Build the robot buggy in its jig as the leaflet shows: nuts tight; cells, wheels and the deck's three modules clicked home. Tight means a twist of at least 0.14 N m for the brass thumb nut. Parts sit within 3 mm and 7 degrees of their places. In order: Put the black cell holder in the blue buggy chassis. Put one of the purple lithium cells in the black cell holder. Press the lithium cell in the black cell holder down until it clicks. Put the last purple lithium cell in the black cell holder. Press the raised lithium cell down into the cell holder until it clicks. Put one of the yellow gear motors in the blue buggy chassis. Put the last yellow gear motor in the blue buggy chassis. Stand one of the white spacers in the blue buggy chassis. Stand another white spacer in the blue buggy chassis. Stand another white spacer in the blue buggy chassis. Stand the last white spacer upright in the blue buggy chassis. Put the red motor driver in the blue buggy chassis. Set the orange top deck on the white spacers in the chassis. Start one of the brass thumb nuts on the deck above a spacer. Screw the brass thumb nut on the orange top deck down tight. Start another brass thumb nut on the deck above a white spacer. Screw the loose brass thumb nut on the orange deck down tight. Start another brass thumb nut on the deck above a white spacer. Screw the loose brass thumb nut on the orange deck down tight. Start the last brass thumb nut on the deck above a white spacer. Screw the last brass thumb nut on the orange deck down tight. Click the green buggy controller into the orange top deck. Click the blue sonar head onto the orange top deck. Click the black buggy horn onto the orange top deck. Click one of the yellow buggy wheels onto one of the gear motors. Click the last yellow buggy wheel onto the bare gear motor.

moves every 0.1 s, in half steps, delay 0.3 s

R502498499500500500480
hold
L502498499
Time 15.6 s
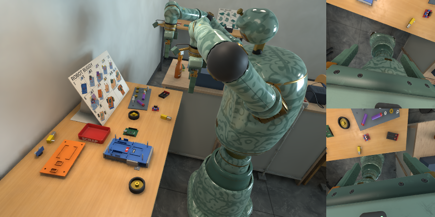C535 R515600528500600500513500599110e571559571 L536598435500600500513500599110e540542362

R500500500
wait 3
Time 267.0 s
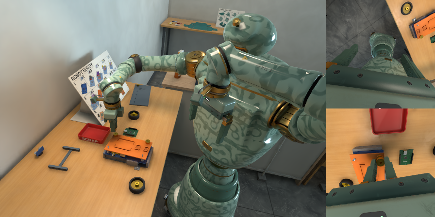C535 R456658418501600501494499600020e472604489 L538598365500600500446500584110e588542311

R494504472
R499502492498496501500
hold
R501500502500500500500
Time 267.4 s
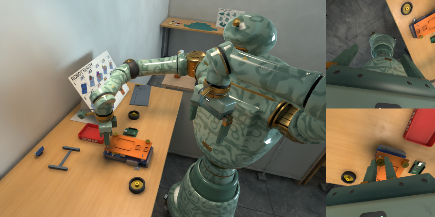C535 R453658404500600500471500596020e470603475 L538598365500600500446500584110e588542311

R501500502
R503502503
R507506506500502500500
R507508506
R507508506500502500500
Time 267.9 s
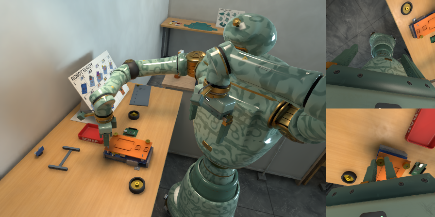C535 R453659404500600500471500596020e470604475 L538598365500600500446500584110e588542311

R504508505
R503510503
R500512500
R499512498
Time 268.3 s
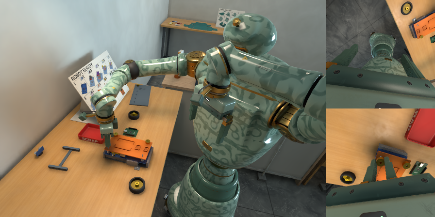C535 R454661405500600500472500596020e470605476 L538598365500600500446500584110e588542311

R497508499
R500508500
R500510500
R501512502
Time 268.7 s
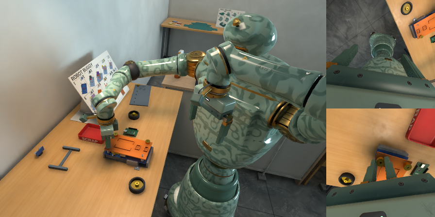C535 R454662405500600500472500596020e470606476 L538598365500600500446500584110e588542311

R500500500
hold
hold
hold
hold
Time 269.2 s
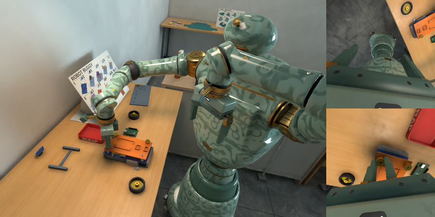C535 R454663405500600500472500596020e470606476 L538598365500600500446500584110e588542311

hold
hold
R501498502
R501496502
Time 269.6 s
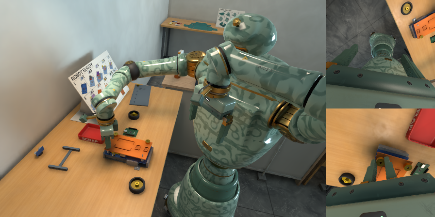C535 R454663405500600500472500596020e470606476 L538598365500600500446500584110e588542311

hold
R503496501
R503502501
R502508499
R500512500
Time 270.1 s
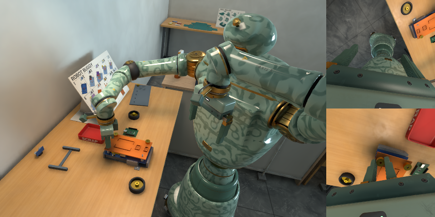C535 R454662405500600500472500596020e470605476 L538598365500600500446500584110e588542311

R500514500
R500518500
R500500500
hold
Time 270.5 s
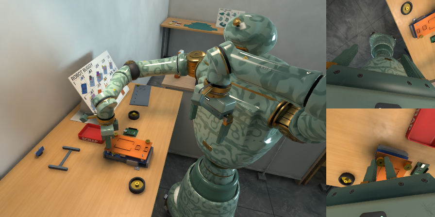C535 R454662405500600500472500596020e470606476 L538598365500600500446500584110e588542311

hold
hold
hold
hold
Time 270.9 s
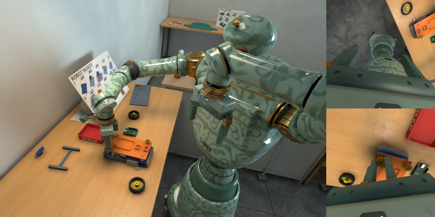C535 R454663405500600500472500596020e470606476 L538598364500600500446500584110e588542311

hold
R503496501
R503494501
R501496502500502500500
R501502502
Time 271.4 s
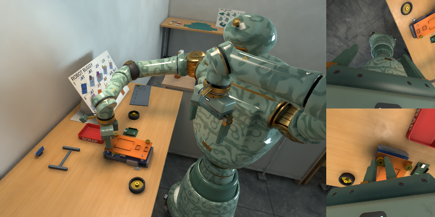C535 R454662405500600500472500596020e470605476 L538598365500600500446500584110e588542311

R502506499
R502510499
R502512499
R500516500
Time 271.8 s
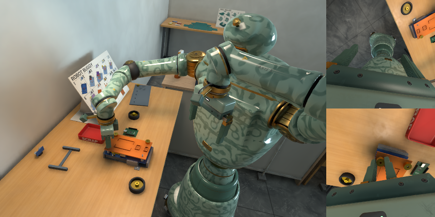C535 R454662405500600500473500596020e470605476 L538598365500600500446500584110e588542311

R500500500
hold
hold
hold
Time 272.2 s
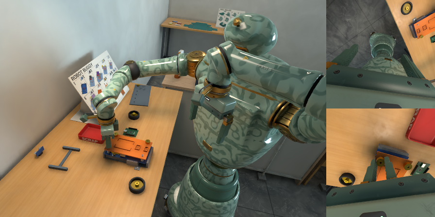C535 R454662405500600500473500596020e470605476 L538598365500600500446500584110e588542311

hold
hold
hold
R503494501
R501494502
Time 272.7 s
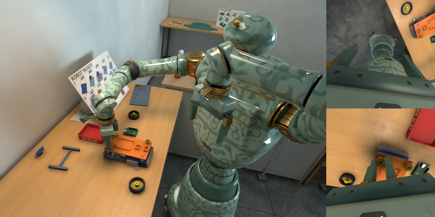C535 R454663405500600500473500596020e470605476 L538598365500600500446500584110e588542311

R498496501
R497500499
R499504498
R500508500
R501510502
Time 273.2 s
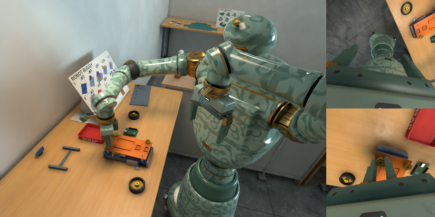C535 R454662405500600500473500596020e470605476 L538598365500600500446500584110e588542311

R501512502
R500508500
R500504500
hold
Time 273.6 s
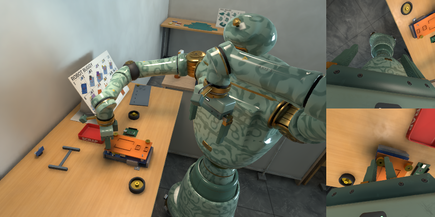C535 R454664405500600500473500596020e470606476 L538598365500600500446500584110e588542311

hold
R500502500500548500500
R500502500500596500500
R500502500500616500500e508528499
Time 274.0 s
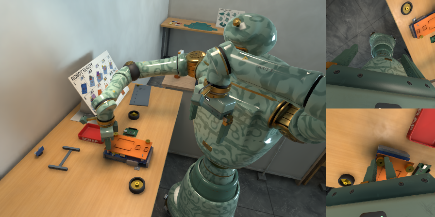C535 R454664405500600500473500596020e470606476 L538598365500600500446500584110e588542311

R500502500500620500500
R500502500500620500500e506518498
R500502500500620500500e502506499
R500502500500620500500
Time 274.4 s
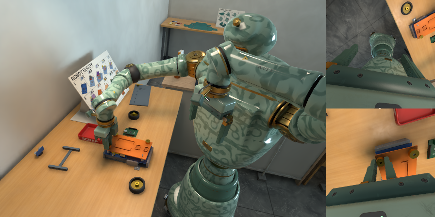C535 R454665405500600500546500589020e472611475 L538598365500600500446500584110e588542311

R500502500500622500500e500502500
R500502500498622501500e498496501
R498502501501622502500
R498502501500620500500e500502500
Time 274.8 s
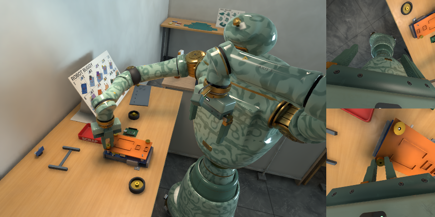C535 R454665405501600500597499524020e472612475 L538598365500600500446500584110e588542311

R498502501498620501500e499498503
R498502501501620502500e500500500
R498502501501620502500e500502500
R498502501498620501500e501500502
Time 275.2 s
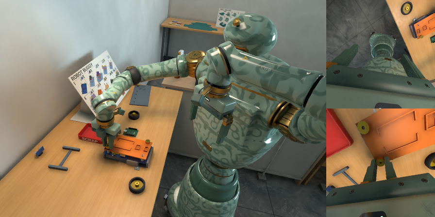C535 R454665405501600500581499442020e472612475 L538598365500600500446500584110e588542311

R498502501500622500500
R498502501501620502500e502504499
R498502501501622502500e498498501
R498502501500620500500e499498503
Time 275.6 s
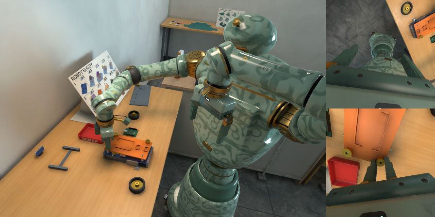C535 R454665405501600500509500400020e472612475 L538598365500600500446500584110e588542311

R498502501500622500500e501502502
R499502503500622500500e501500502
R499502503500622500500e501500502
R499502503501620502500
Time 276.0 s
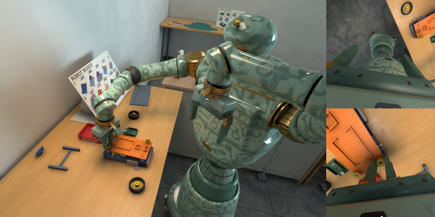C535 R454665405500600500430500428020e472612475 L538598365500600500446500584110e588542311

R498502501501622502500e506518498
R498502501498620501500
R498502501498612501500
R499502503501572502500
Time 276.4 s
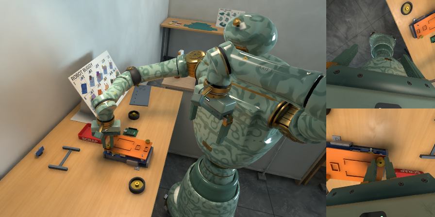C535 R454665405500600500402500518020e473614475 L538598365500600500446500584110e588542311

R499502503501528502500
hold
R498502501500502500500
hold
